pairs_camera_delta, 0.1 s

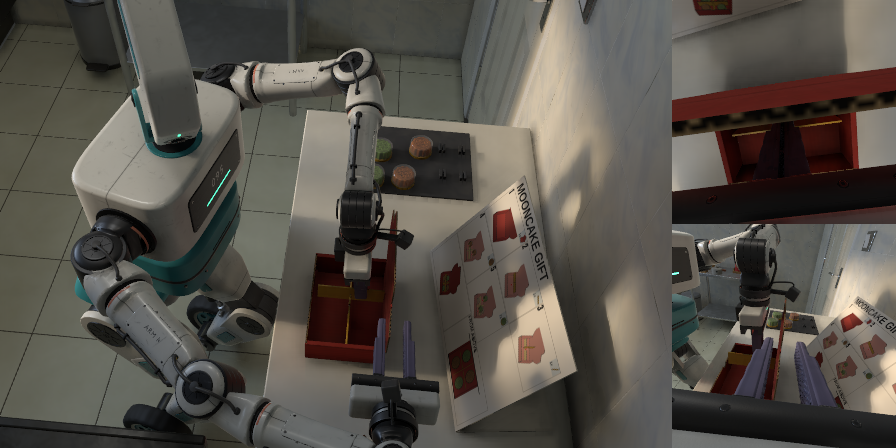R 96 173 1111, 7 -60 79, 100 9 -2, 30. L 50 134 1359, 5 61 79, -8 79 -61, 2. Base. Camera 1256, 4 -61 -79

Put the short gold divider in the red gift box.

R: position x=+0 y=+0 z=+0 | L: position x=+0 y=-1 z=+0 rotation rx=-0.1 ry=+0.1 rz=+0.0 grip=-2 | base forward=+0 left=+0 turn_left=+0.0
